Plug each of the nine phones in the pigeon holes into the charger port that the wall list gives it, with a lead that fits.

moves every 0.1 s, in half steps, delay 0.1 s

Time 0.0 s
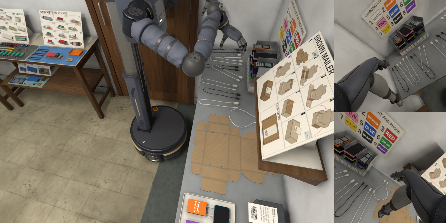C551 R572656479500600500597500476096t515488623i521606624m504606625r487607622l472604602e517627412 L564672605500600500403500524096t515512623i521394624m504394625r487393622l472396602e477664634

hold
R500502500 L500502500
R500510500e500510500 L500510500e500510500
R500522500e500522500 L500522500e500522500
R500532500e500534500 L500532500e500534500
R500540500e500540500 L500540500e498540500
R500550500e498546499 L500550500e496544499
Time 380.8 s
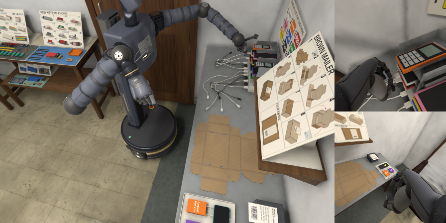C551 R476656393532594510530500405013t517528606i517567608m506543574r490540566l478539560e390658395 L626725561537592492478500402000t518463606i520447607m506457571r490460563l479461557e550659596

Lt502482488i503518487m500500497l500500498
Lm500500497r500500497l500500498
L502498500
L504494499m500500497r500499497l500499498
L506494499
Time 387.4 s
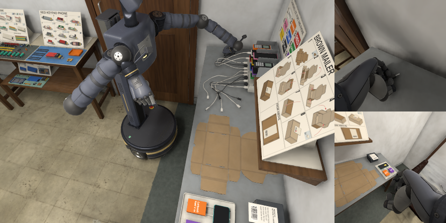C551 R476656393532594510530500405013t517528606i517567608m506543574r490540566l478539560e390658395 L613757608533590529567499426000t519464605i519442606m507457568r490460561l479460555e548678595

Lm500500497r500499497l500499498
L500500502
L500484502m500499498l500499498
L500464502i503516490r499499499
L500452500t500488493i502512493m500499498r499499499
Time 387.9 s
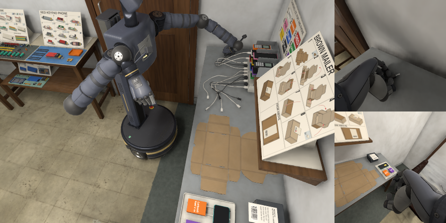C551 R476656393532594510530500405013t517528606i517567608m506543574r490540566l478539560e390658395 L613756608533590529567500426000t519463605i519442607m507456564r491459557l479459552e548677596

L498456500500500502500t499493496i501508495m500499498r499499498l500499499
L500474500t499495497i500506496r500499499
Lt500495497r500498499
Lr500499500
Lt501492497i502509496m500500501
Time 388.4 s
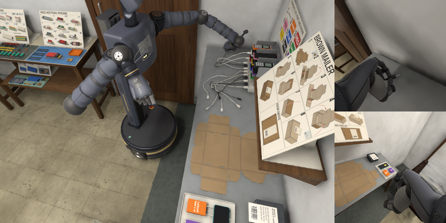C551 R476656393532594510530500405013t517528606i517567608m506543574r490540566l478539560e390658395 L613748608532590530567500426000t518464605i519443607m507455562r490457555l478458551e548672600

L498496499500502500500
L499472488500508500500
L501444477500514500500
L500422467500520500500e497450523
L501414461499524502500t501491496i501509495
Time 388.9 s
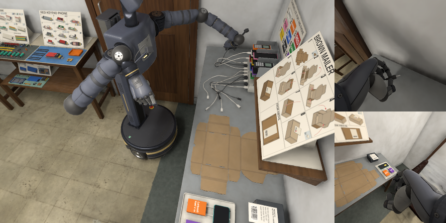C551 R476656393532594510530500405013t517528606i517567608m506543574r490540566l478539560e390658395 L614742605534590528563500422000t518464606i520443607m507455563r490457556l478458551e548669602

L501412452499528502500
L502418448499532502500t501489494i501511493
L502432446499534502500t502487493i502513492
L503448444500534502500t502488493i502512492
L503462442500534502500t501492496i502508495m500500499
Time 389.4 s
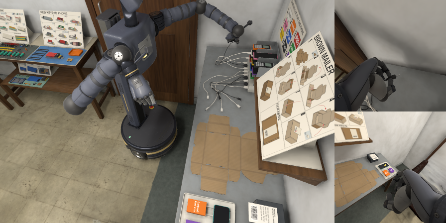C551 R476656393532594510530500405013t517528606i517567608m506543574r490540566l478539560e390658395 L614720592538591516539500408000t518464606i518443608m507455563r490457556l478458551e546657608

L503472442499536502500
L503480442499536502500
L503484442500536502500m500500501
L503486442500536502500
L505488443499534502500
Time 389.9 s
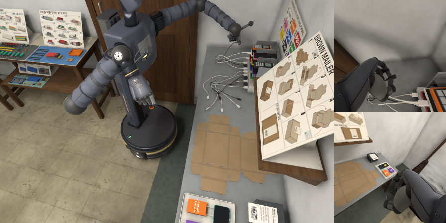C551 R476656393532594510530500405013t517528606i517567608m506543574r490540566l478539560e390658395 L615713576540592503507501400000t518464606i519443607m507455562r490457556l478458551e546653607

L520492444499530502500
L534496451500526502500
L545504465500516502500
L547508481500508500500
L529506491t501491495i501509494
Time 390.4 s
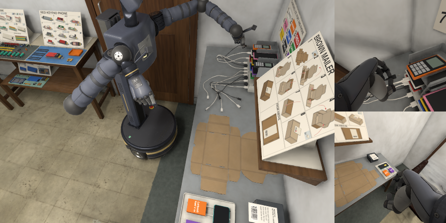C551 R476656393532594510530500405013t517528606i517567608m506543574r490540566l478539560e390658395 L621711562537593494482500402000t518464606i519443607m507455563r490457556l478458551e548652600

Lt501489494i501511493
Lt501490495
L499498502t501492496i502508495
hold
hold
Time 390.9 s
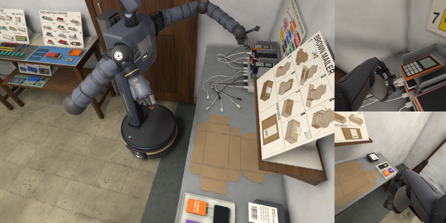C551 R476656393532594510530500405013t517528606i517567608m506543574r490540566l478539560e390658395 L625712561538592493481500402000t518464606i519443607m507455563r490457556l478458551e549653598

L502500500
hold
L500500500
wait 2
L506500501
L510500500
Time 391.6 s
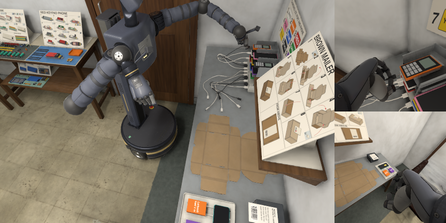C551 R476656393532594510530500405013t517528606i517567608m506543574r490540566l478539560e390658395 L625712561538592493481500402000t519464606i519443607m507455563r490457556l478458551e549653598

L510500500
L508500498
L506500499
hold
L502500500
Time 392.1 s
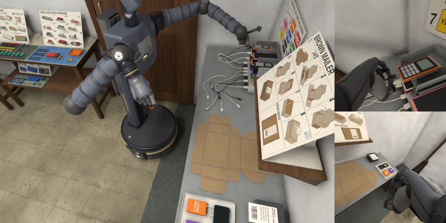C551 R476656393532594510530500405013t517528606i517567608m506543574r490540566l478539560e390658395 L627712561538592493481500402000t519464606i519443607m507455563r490457556l478458551e550653596

hold
L502500500
hold
hold
L502498500
L504496499
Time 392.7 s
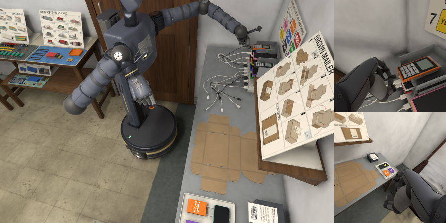C551 R476656393532594510530500405013t517528606i517567608m506543574r490540566l478539560e390658395 L628712561538592493481500402000t519464606i519443607m507455563r490457556l478458551e550653596

L506498499t501491496i501509494
L510500498t502489495i502511493
L511502495t502487493i502513491
L513502495t503485492i502515490
L514502490t504484491i499516488
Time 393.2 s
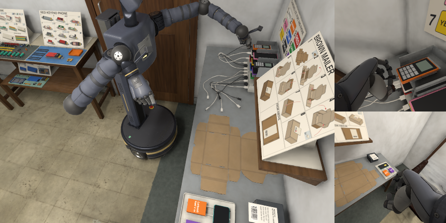C551 R476656393532594510530500405013t517528606i517567608m506543574r490540566l478539560e390658395 L629712561538592493481501402000t517463606i523443607m507455563r490457556l478458551e550653595

L515502492t505482490i501518487
L513502495t505482489
L516502496
R504500501
hold
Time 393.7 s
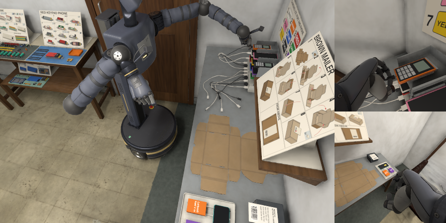C551 R475656393533594510530500405013t517528606i517567608m506543574r490540566l478539560e390658395 L631712560538592493481501402000t516464606i519443607m507455563r490457556l478458551e551654592

hold
hold
hold
hold
Lt504488493i502512492
L505502497t501497499i500503499
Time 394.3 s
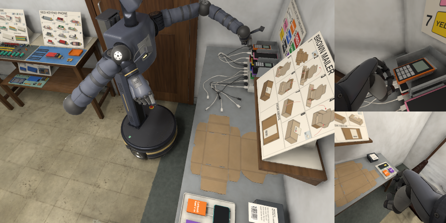C551 R476656393532594510530500405013t517528606i517567608m506543574r490540566l478539560e390658395 L631712560538592493481501402000t516464606i519443607m507455563r490457556l478458551e551654592

L503502497t500501500i500499500
L502502500t500503500i500498500
L500502500t500504501i500497500
L498502500t500503500
R500500500 L489502505t500501500
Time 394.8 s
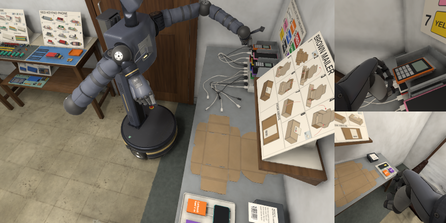C551 R476656393532594510530500405013t517528606i517567608m506543574r490540566l478539560e390658395 L631713559538592493481500402005t516467606i519440607m507455563r490457556l478458551e551654592

L479502507498502500500t501500500i500498500m500501505r500501502l500501501
L477502507498504500500t501500500m500502507r500502506l501502505
L479502505i499499500m500502508r500501505l500502504
L486502503500502500500m500500506r500501503l501501506
L496500499r500502504e500492500
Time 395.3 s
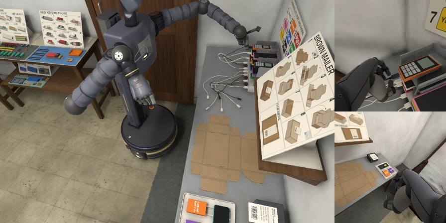C551 R476656393532594510530500405013t517528606i517567608m506543574r490540566l478539560e390658395 L626713561538592491479500402005t517467606i518438607m507457571r490459561l478460555e549654597

Ll501501504
Lm499500502r500501503l500500502
Lr500500502l500500501
L500500500t501495500i501505500r500499502
L501500498
L501500498500502502500
